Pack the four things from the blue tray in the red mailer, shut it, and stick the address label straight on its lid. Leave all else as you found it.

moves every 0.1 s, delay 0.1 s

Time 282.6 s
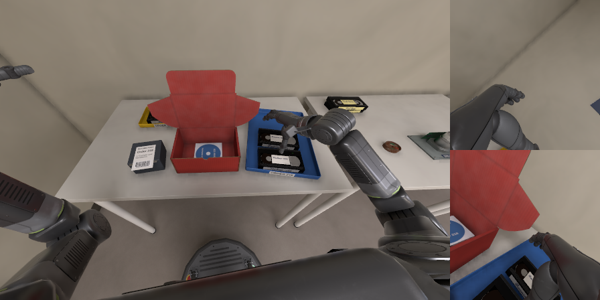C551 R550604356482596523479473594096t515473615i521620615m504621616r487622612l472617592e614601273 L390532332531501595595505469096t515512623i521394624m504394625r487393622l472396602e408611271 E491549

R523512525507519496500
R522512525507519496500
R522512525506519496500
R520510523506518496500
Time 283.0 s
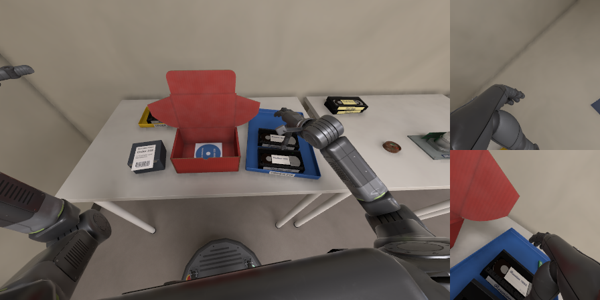C551 R558609365493594533499467594096t515473615i521620615m504621616r487622612l472617592e610605273 L390532332531501595595505469096t515512623i521394624m504394625r487393622l472396602e408611271 E491549

R517509519505515497500
R510505511503509498500
R504502504
hold
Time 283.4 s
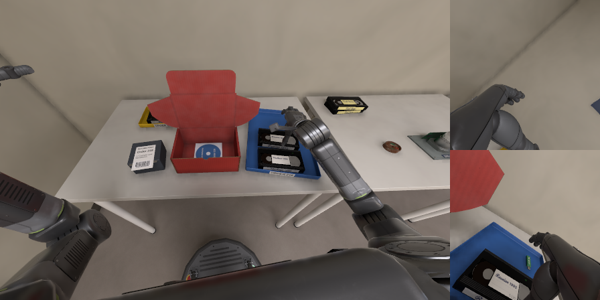C551 R564612372502592539514462591096t515473615i521620615m504621616r487622612l472617592e605610274 L390532332531501595595505469096t515512623i521394624m504394625r487393622l472396602e408611270 E491549

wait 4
R499499500
hold
hold
hold
R500506505494500500500
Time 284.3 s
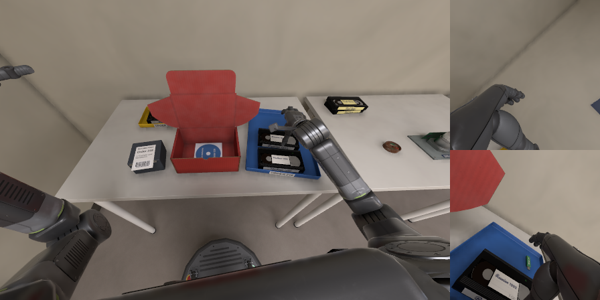C551 R564612372502592539514461591096t515473615i521620615m504621616r487622612l472617592e605610275 L390532332531501595595505469096t515512623i521394624m504394625r487393622l472396602e408611270 E491549

R500513511487500501500
R501519515482500501500
R501520515481500501500
R501520515481500501500
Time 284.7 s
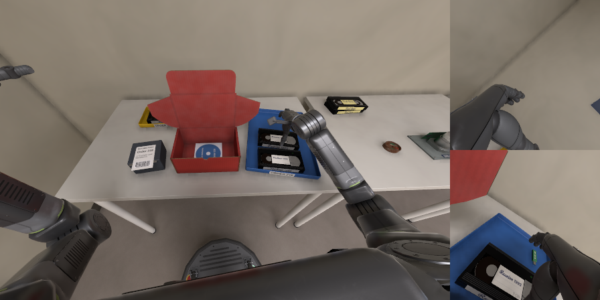C551 R565619376501598518514482597096t515473615i521620615m504621616r487622612l472617592e601607283 L390532332531501595595505469096t515512623i521394624m504394625r487393622l472396602e408611270 E491549

R501519514482499502500
R501518509488499501500
R500517505494500500500
R500516502
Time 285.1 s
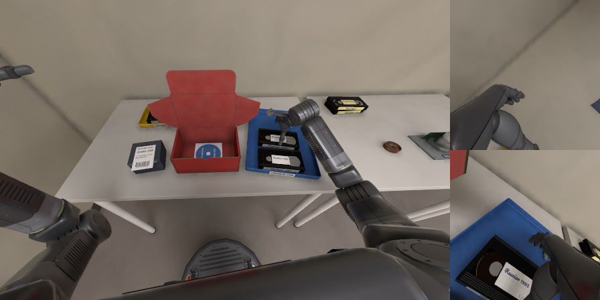C551 R565627380500600500514500599096t515473615i521620615m504621616r487622612l472617592e597606290 L390532332531502595595505469096t515512623i521394624m504394625r487393622l472396602e408611270 E491549

R501514502
R502511506
R502509511
R501504515
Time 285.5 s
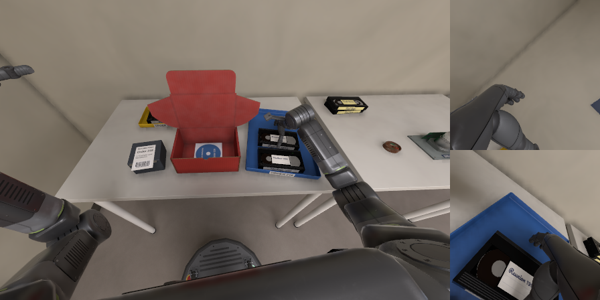C551 R565632382500600500514500599096t515473615i521620615m504621616r487622612l472617592e596607290 L390532332531501595595505469096t515512623i521394624m504394625r487393622l472396602e408611270 E491549

R501501515
R500499504
R499499491
R499499482
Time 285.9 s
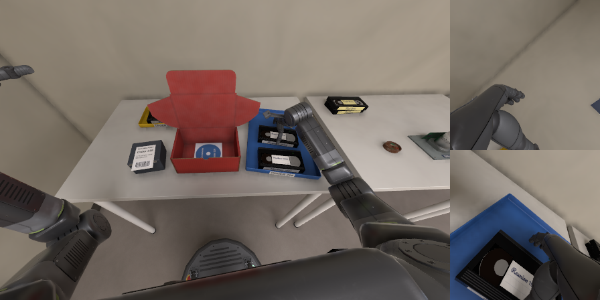C551 R565632385500600500514500599096t515473615i521620615m504621616r487622612l472617592e593606292 L390532332531502595595505469096t515512623i521394624m504394625r487393622l472396602e408611270 E491549

R499498482
R499499488
hold
hold
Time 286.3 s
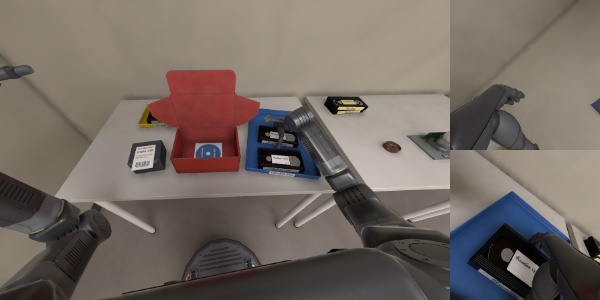C551 R565632380500600500514500599096t515473615i521620615m504621616r487622612l472617592e596608288 L390532332531501595595505469096t515512623i521394624m504394625r487393622l472396602e408611270 E491549

Rt500502501i500496502m500497502r500497502l500499501
Rt500504503i500494504m500495504r500495504l500497503
Rt500504503m500495504
Rt500503502i500498502m500494504r500495503l500497503
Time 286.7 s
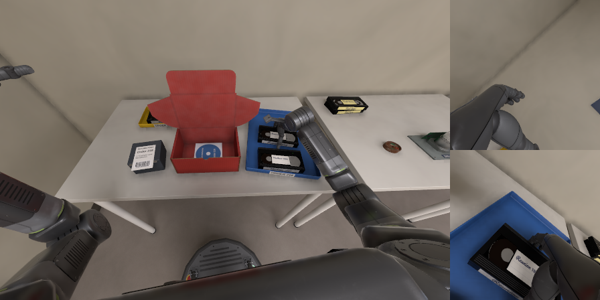C551 R565632380500600500514500599096t515476617i521616618m504617620r487617616l472615594e596607288 L390532332531501595595505469096t515512623i521394624m504394625r487393622l472396602e408611270 E491549

Rt500502501i500501499m500494503r500494503l500496503
Rt500502500m500494503r500494503l500495504
Rt500503501m500499500r500496503l500495503
Rt500503502r500496502l500495504
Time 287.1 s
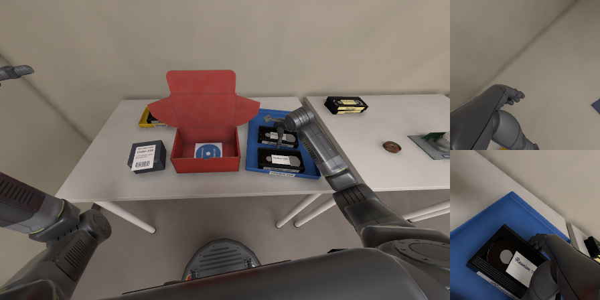C551 R565632380500600500514500599096t515479618i521617617m504611623r487611619l472611598e596607288 L390532332531501595595505469096t515512623i521394624m504394625r487393622l472396602e408611270 E491549

Rt500503502r500496502l500495504
Rr500495502l500495503
Rt500505503r500501500l500495503
hold
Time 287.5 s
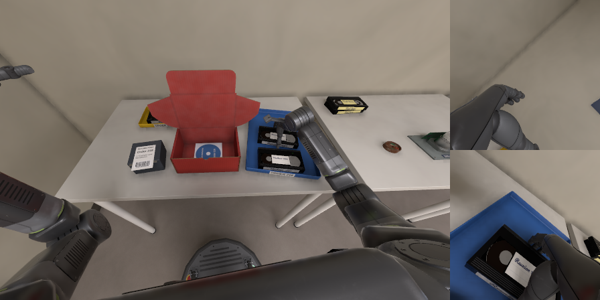C551 R565632380500600500514500599096t515483620i521617617m504612622r487607621l472604602e596607288 L390532332531501595595505469096t515512623i521394624m504394625r487393622l472396602e408611270 E491549

Rt500505502l500500501
Rt500507502
Rl501499501
Rt500502501l501496502
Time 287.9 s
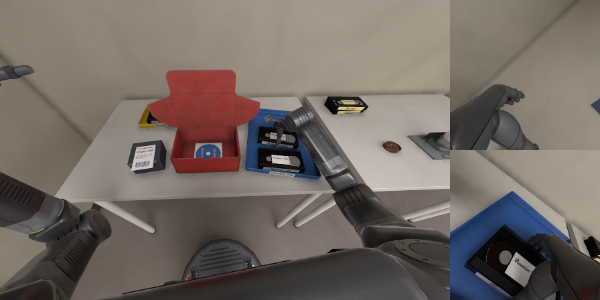C551 R565633380500600500514500599096t515490624i521617617m504612622r487610620l472602604e596607288 L390532332531501595595505469096t515512623i521394624m504394625r487393622l472396602e408611270 E491549

Rl500496502
Rl500498501
Rt500501500i500498501m500499500r500499500l499508495
Rt500515503i500492503m500495501r500498500l500509495
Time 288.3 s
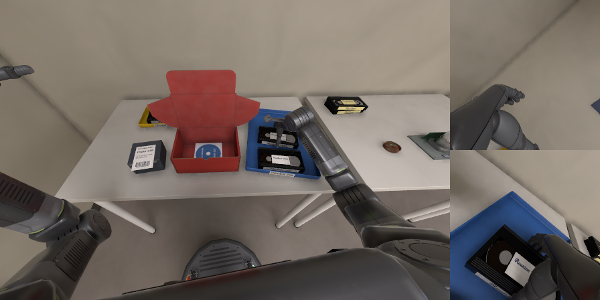C551 R565632380500600500514500599096t515490624i521617617m504612622r487610620l472599605e596607288 L390532332531501595595505469096t515512623i521394624m504394625r487393622l472396602e408611270 E491549

Rt501532503i500485505m500491501r500497501
Rt501543501i500481506m500489502r500495502
Rm500488502r501493502
Rt500540499i500478506m500483503r501491502l500497502
hold
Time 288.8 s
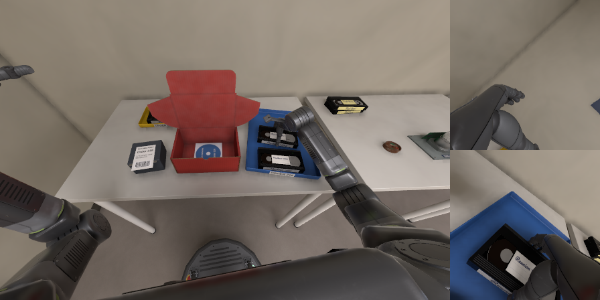C551 R565632380500600500514500599096t516499626i521612619m504611622r487610620l472607600e596607288 L390532332531501595595505469096t515512623i521394624m504394625r487393622l472396602e408611270 E491549

Rt500540499l500497502
Rm501483503r500493502
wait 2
R499489498
R498478495500499500500
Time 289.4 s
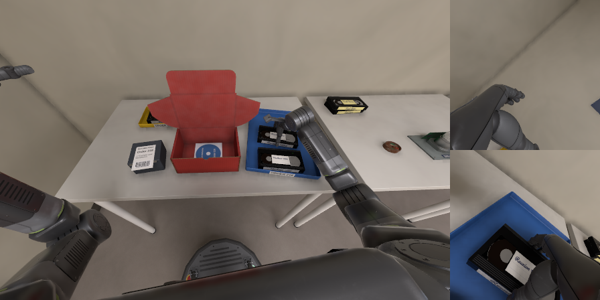C551 R565632380500600500514500599096t516497626i521612620m504610623r487609620l472604603e596607289 L390532332531501595595505469096t515512623i521394624m504394625r487393622l472396602e408611270 E491549

R494467485500498500500
R490464473500497500500
R486463463500496500500t499541499r501492502
R483464456500495500500
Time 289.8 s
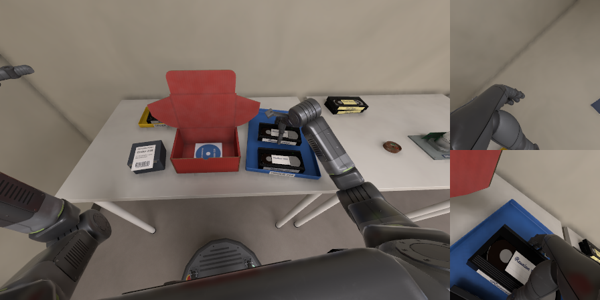C551 R562620373500600500511500599096t516497626i521612620m504610623r487609620l472604603e598606289 L390532332531501595595505469096t515512623i521394624m504394625r487393622l472396602e408611270 E491549

R480465454500494500500e510495496
R477466454500494500500
R470469459499495500500
R462472465499495500500e494488520
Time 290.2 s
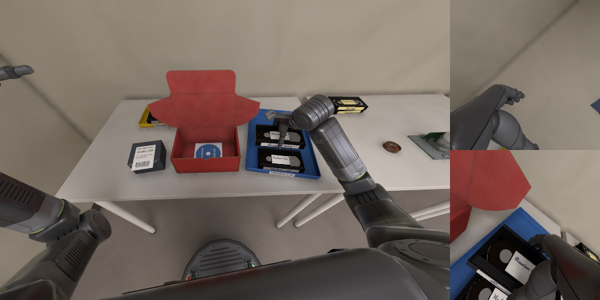C551 R554608356500600501504499600096t516497626i521612620m504610623r487609620l472604603e601604287 L390532332531501595595505469096t515512623i521394624m504394625r487393622l472396602e408611270 E491549

R452479476499495501500e491480529
R446486485t498541499i500479506m501484502e486475535
R441494494500498500500e477476538
R440497498500498500500e472474538
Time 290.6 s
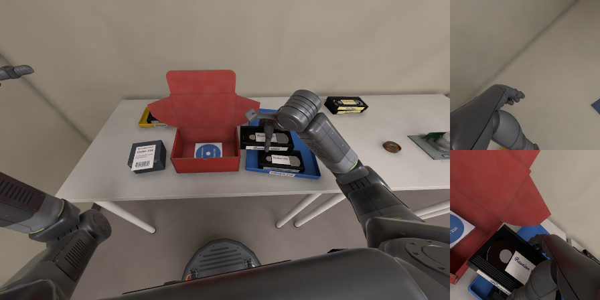C551 R535601347500600500499500600096t516497626i521612620m504610623r488609620l472604603e597598297 L390532332531501595595505469096t515512623i521394624m504394625r487393622l472396602e408611270 E491549

R440499501e468474536
R441499501500498501500e465472533
R441499501e462472530
R441498501500498501500e455480524
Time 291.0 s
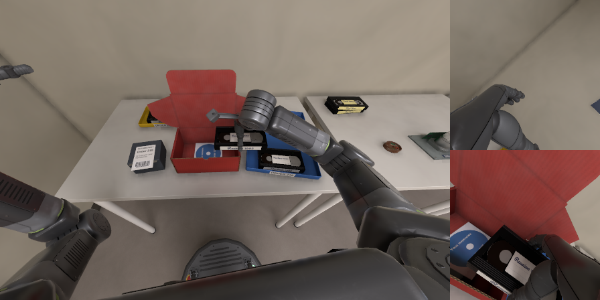C551 R511601347500600500496500600096t515497626i521612620m504610623r488609620l472604603e585588311 L390532332531501595595505469096t515512623i521394624m504394625r487393622l472396602e408611270 E491549

R441499501e449490518
R444499500500498500500e449496512
R454499500i499479505r501491503e457496508
R467498500
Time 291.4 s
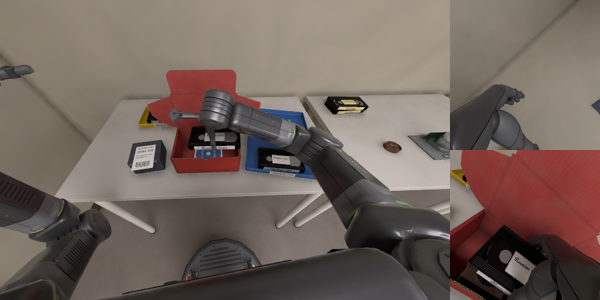C551 R488601348500600499494501600096t515497626i521612620m504610623r488609620l472604603e566582319 L390532332531502595595505469096t515512623i521394624m504394625r487393622l472396602e409611270 E491549

R484498499
R495498499r500489503
hold
hold
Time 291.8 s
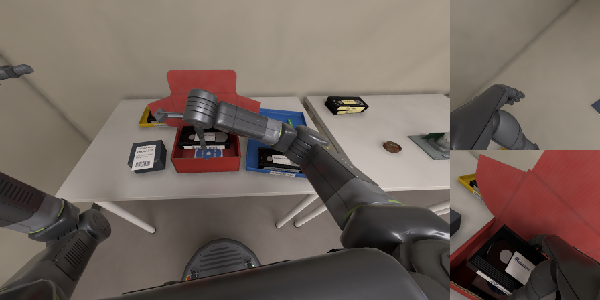C551 R482601348500600500494500600096t515497625i521612620m504610623r487609621l472604603e558581320 L390532332531501595595505469096t515512623i521394624m504394625r487393622l472396602e409611270 E491549

hold
R501498499
hold
R502498498
hold
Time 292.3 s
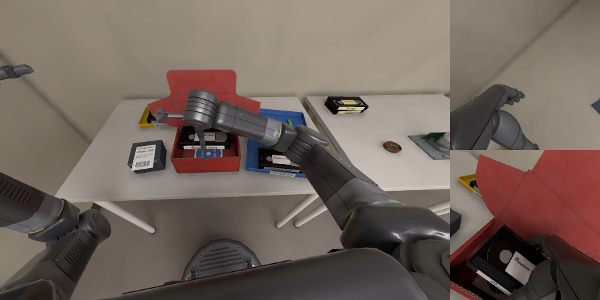C551 R482601348500600500494500600096t515497625i521612620m504610624r487609621l472604603e558581320 L390532332531501595595505469096t515512623i521394624m504394625r487393622l472396602e409611270 E491549

R502498499
hold
hold
R502508504500498500500
R502520508500496500500
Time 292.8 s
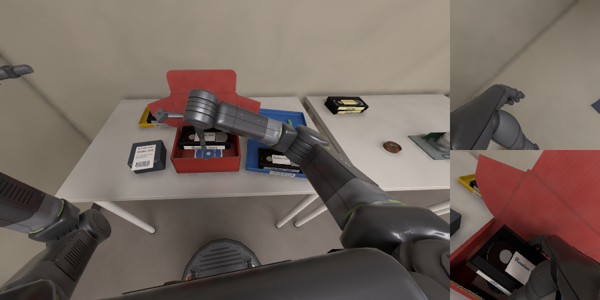C551 R482601348500600500494500600096t515497625i521612620m504610624r487609621l472604603e558581320 L390532332531501595595505469096t515512623i521394624m504394625r487393622l472396602e409611270 E491549

R503532508500496500500
R502537504
R501540501
R501540499
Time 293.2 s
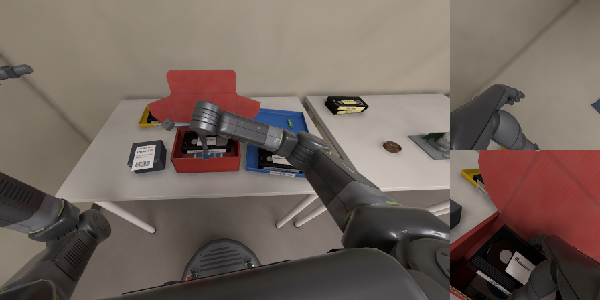C551 R483612351500600500490500599096t515497625i521612620m504610624r487609621l472604603e561586318 L390532332531502595595505469096t515512623i521394624m504394625r487393622l472396602e409611270 E491549

R501531499e505512493
R501521499
R501513500i500481505r501488503
R501511499t499532501i500486504m500489502r501491502
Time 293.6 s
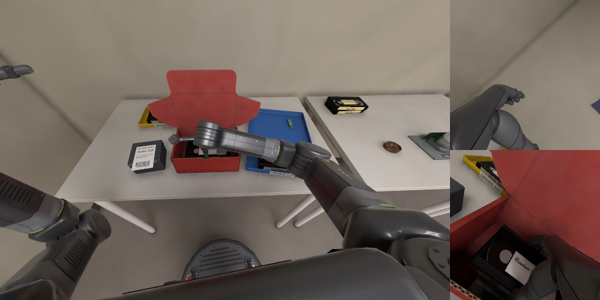C551 R482626351500600500490500599096t515497625i521612620m504610624r487609621l472604603e563592315 L390532332531501595595505469096t515512623i521394624m504394625r487393622l472396602e409611270 E491549

R501506501t499511502i500495502m500496501r500497501
R501502502t500499500i500501500m500501500r500501500
Ri500501499m500501499r500502499l500501499
Rt500501500i500502498m500502498r500502499l500502499
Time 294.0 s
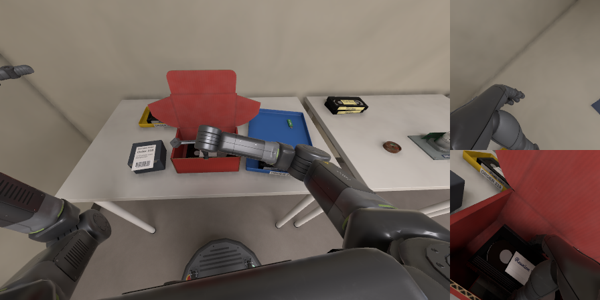C551 R482629352500600500490500599096t515494625i521613620m504611624r487609621l472604603e563593314 L390532332531501595595505469096t515512623i521394624m504394625r487393622l472396602e409611270 E491549

Rt500501500i500502498m500503498r500503498l500504497
Rt500498499i500504497m500504497r500504498l500504497
Rt500497499i500503498m500503498r500503498l500504497
Rt500497499i500501500m501500500l499505497
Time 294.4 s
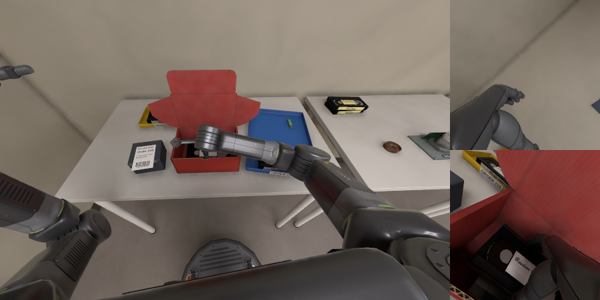C551 R482629352500600500490500599096t515493624i521616617m504615620r487613619l473604602e563593314 L390533332531501595595505469096t515512623i521394624m504394625r487393622l472396602e409611270 E491549

R501497499t500492497i500499502m500498502
R502486499t500492496i500497502r500499500l499505497
R503472498t500493497i500496502m500498501
R505456498t500496498i500496502
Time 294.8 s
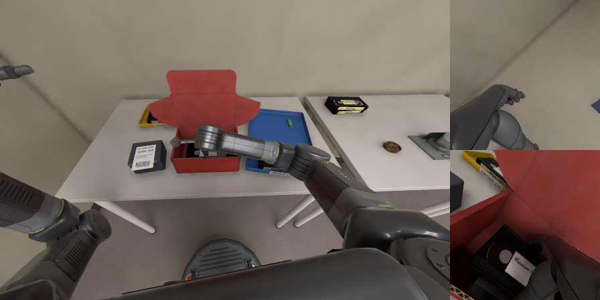C551 R482627352500600500490500599096t515486622i521616618m504614622r487614618l472609599e563593314 L390532332531501595595505469096t515512623i521394624m504394625r487393622l472396602e409611270 E491549

R508447497e501476512
R520448493500501501500e513477509
R534456487499501503500t500496498i500502499m500503498r500503498l500503497
R548470486498502505500t500492496i500508495m500508494r500508495l500507494
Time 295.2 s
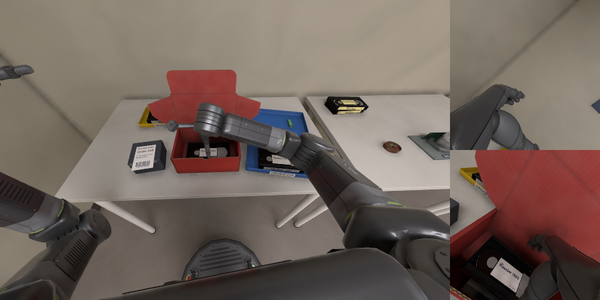C551 R486609351499600500490500600096t515482620i521612620m504613622r487613618l472609599e564585318 L390533332531501595595505469096t515512623i521394624m504394625r487393622l472396602e409611270 E491549

R557479488498503506500t503491495
R561490493498504507500t501494497
R562496497498504509500t499498498l499504496
R562500499498504509500e567499464
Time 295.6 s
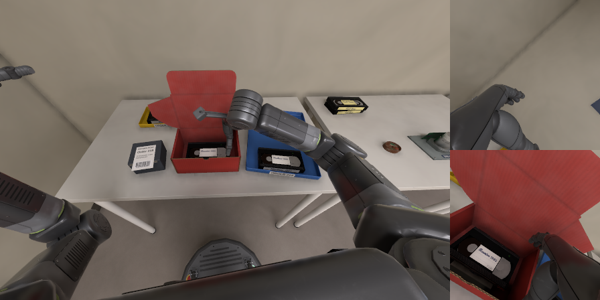C551 R506600347491600498494501600096t517474615i521620615m504620616r487621613l472615595e583585314 L390533332531501595595505469096t515512623i521394624m504394625r487393622l472396602e409612270 E491549

R563501500499504509500
R562502500500504509500
R562505500501505508500
R561509500503505508500
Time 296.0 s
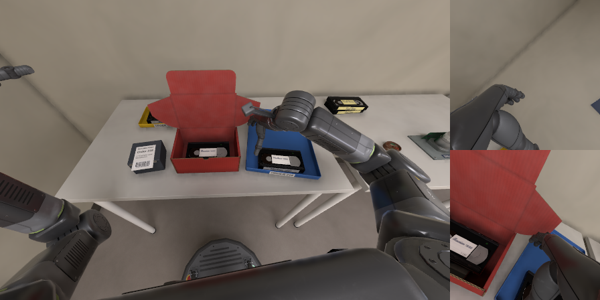C551 R530600347478598498499502600096t515474615i521620615m504621616r487621613l472615594e609583297 L390532332531501595595505469096t515512623i521394624m504394625r487393622l472396602e408611270 E491549

R560512501505505508500
R559515502507505507500
R557516502508506506500
R547515502507505505500
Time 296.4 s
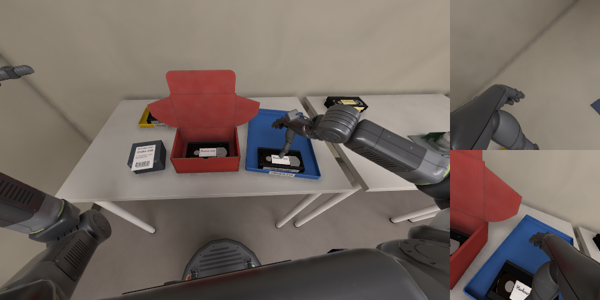C551 R553605347468595505506496600096t515474615i521620615m504621616r487621613l472615594e629571272 L390532332531501595595505469096t515512623i521394624m504394625r487393622l472396602e408611270 E491549

R535511501506503504500
R518506501
hold
R500500500
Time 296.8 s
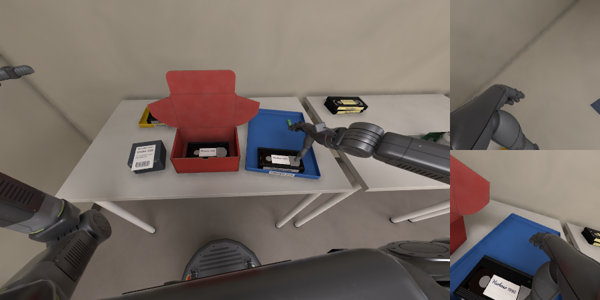C551 R568610348463592515511489599096t515474615i521620615m504621616r487621613l472615594e635552260 L390532332531501595595505469096t515512623i521394624m504394625r487393622l472396602e408611271 E491549

hold
hold
R494507502498500494500
R489515504496500488500
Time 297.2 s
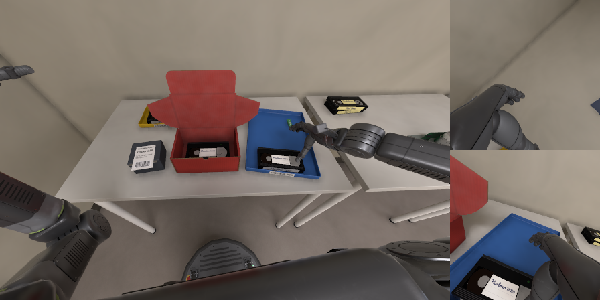C551 R568610348464592515511489599096t515474615i521620615m504621616r487621613l472615594e635554261 L390532332531501595595505469096t515512623i521394624m504394625r487393622l472396602e408611271 E491549

R486522506494500484500e486558527
R486523507493500483500e481554530
R484524506493500482500
R485523505493500483500
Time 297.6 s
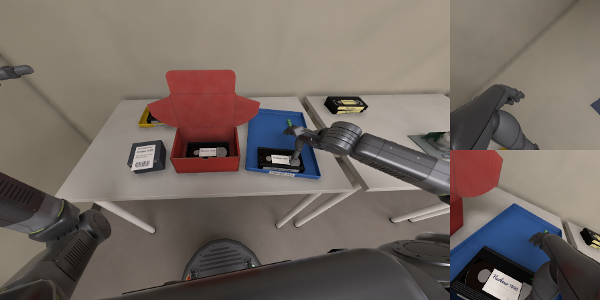C551 R564619350484599506509495599096t515474615i521620615m504621616r487621613l472615594e628575272 L390532332531501595595505469096t515512623i521394624m504394625r487393622l472396602e408611271 E491549

R489521503495500487500
R494518501497500493500
R498516500499500497500
R500513500
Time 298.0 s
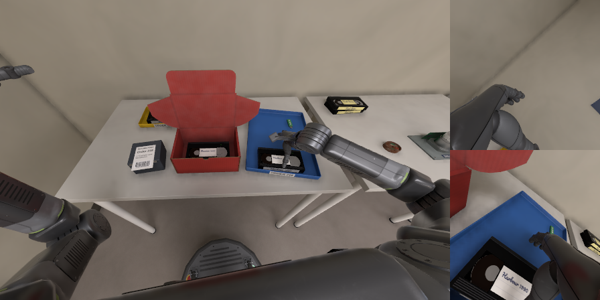C551 R561627351499600500509500600096t515474615i521620615m504621616r487621613l472615594e623584278 L390532332531502595595505469096t515512623i521394624m504394625r487393622l472396602e408611270 E491549

R500508504
R500503509
R500500513
R501500514
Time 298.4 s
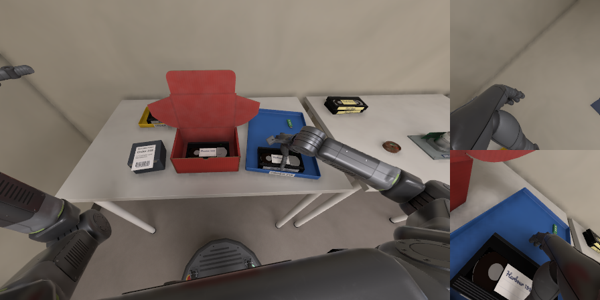C551 R561631353499600500509500600096t515473614i521620615m504621616r487621613l472615594e621586279 L390532332531501595595505469096t515512623i521394624m504394625r487393622l472396602e408611271 E491549

R501500514
R501499512
R501496507
R500493500
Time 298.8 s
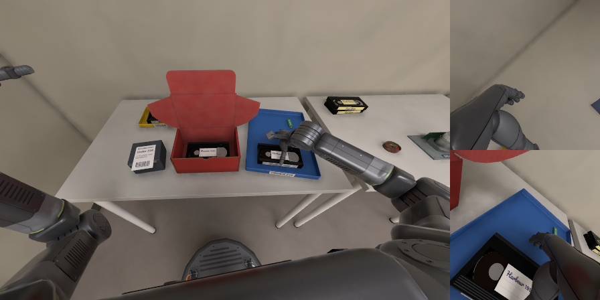C551 R561631358499600499509501600096t515473614i521620615m504621616r487621613l472615594e619587282 L390532332531501595595505469096t515512623i521394624m504394625r487393622l472396602e408611270 E491549

R499494491
R498497484
R498499480
R499499481
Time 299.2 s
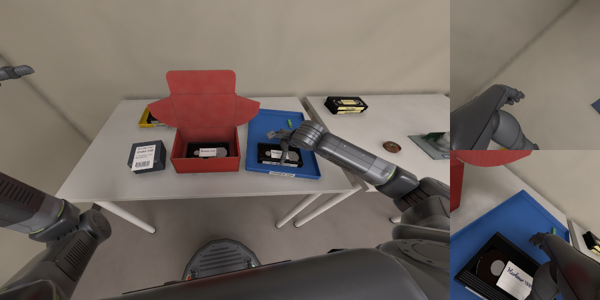C551 R561629355499600500509500600096t515473615i521620615m504621616r487621613l472615594e621586279 L390532332531501595595505469096t515512623i521394624m504394625r487393622l472396602e408611270 E491549

R499499488
hold
hold
hold
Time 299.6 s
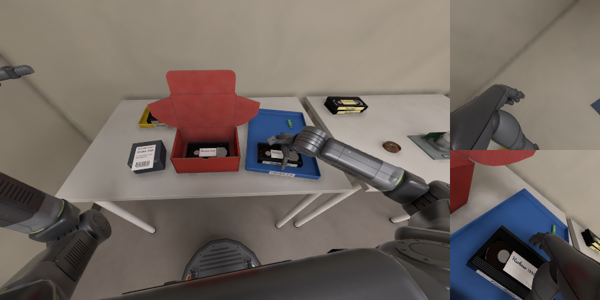C551 R561629351499600500509500600096t515473615i521620615m504621616r487621613l472615594e622585278 L390532332531501595595505469096t515512623i521394624m504394625r487393622l472396602e408611271 E491549

hold
hold
R499500500
hold
hold
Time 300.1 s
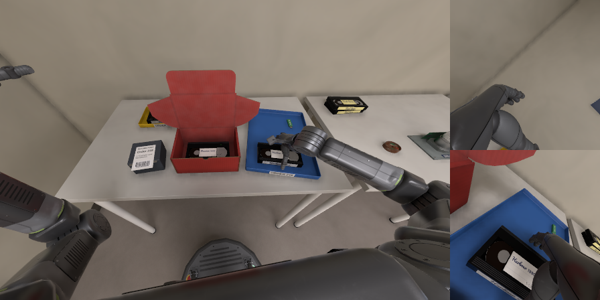C551 R560629351499600500509500600096t515473615i521620615m504621616r487621613l472615594e622585278 L390532332531501595595505469096t515512623i521394624m504394625r487393622l472396602e408611270 E491549

hold
R500505500500501500500
R500510499500502500500t500503502i500497502m500498502r500496502l500497502
R499509499t500505503i500495503m500496503r500494504l500495504
Ri500495504m500496504r500494504l499495504
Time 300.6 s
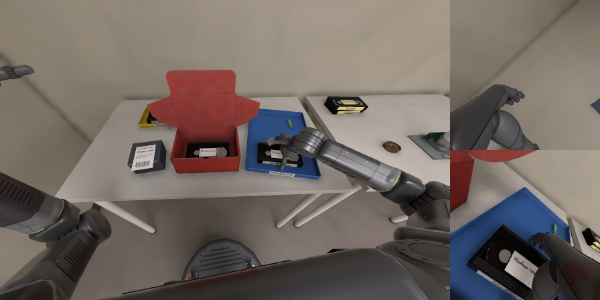C551 R560631351499600500510500599096t515474615i521620616m504620616r487620613l472614595e621586278 L390532332531501595595505469096t515512623i521394624m504394625r487393622l472396602e408611270 E491549

Rt500503502i500499501m500495504r500495503l499493505
Rt500502501i500501499m500495503r500494503l499493505
Rt500502501m500494503r500495503l500495503
Rt500503502m500494503r501500500
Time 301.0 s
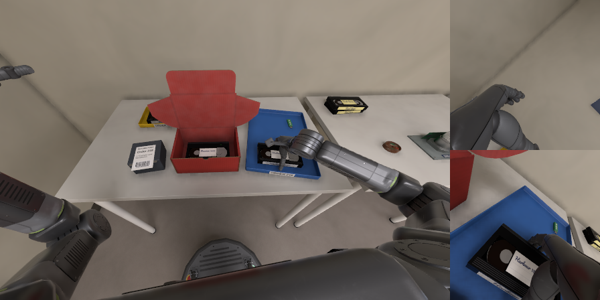C551 R560632351499600500511500599096t515479618i521617617m504614622r487612618l472602603e621587278 L390532332531501595595505469096t515512623i521394624m504394625r487393622l472396602e408611270 E491549

Rt500503502m500495503r500502499
Rt500505503m500499500
Rt500506503m500501499
Rt500505503
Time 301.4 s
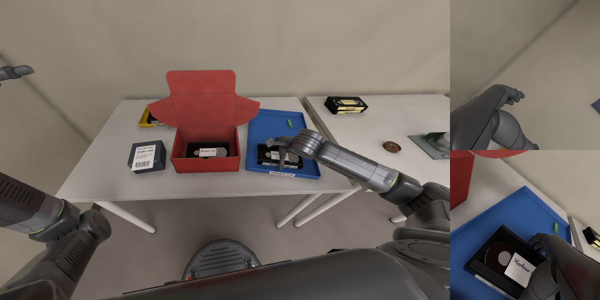C551 R560632351499600500511500599096t515483621i521618617m504609624r487613618l472601604e621587278 L390532332531501595595505469096t515512623i521394624m504394625r487393622l472396602e408611270 E491549

Rt500505502
Rt500505502l500503498
hold
Rl500503498
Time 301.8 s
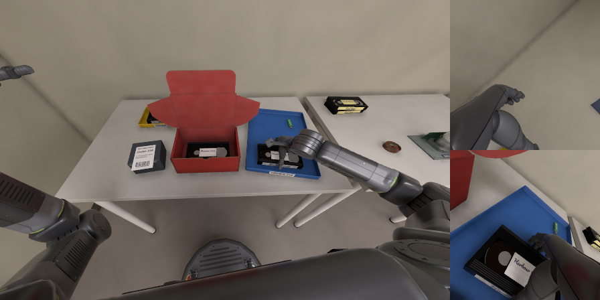C551 R560632351499600500511500599096t515489623i521618617m504611623r487614618l472602604e621587278 L390532332531501595595505469096t515512623i521394624m504394625r487393622l472396602e408611270 E491549

Rt500503501i500498502m500498501r500499500l500503498
Rt500517503i500490504m500493502r500498501
Rt501534503i500483506m500488502r500496501
Rt501545500i500479506m500484502r500495502l500499500
